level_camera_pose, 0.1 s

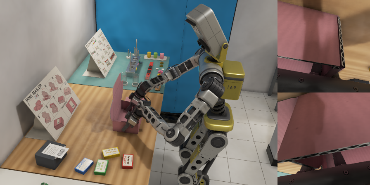R -37 1077 1552, -52 85 9, -17 0 -99, 34. L -54 1070 1327, -53 85 7, -16 -2 -99, 10. Base. Camera 1099, 2 52 85, 100 -3 0
R491769638448585509483500401034 L486767582447585507484498401010 B500500500

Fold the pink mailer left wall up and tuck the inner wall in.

R493767638448585509484500401049 L487770581447585507484498401009
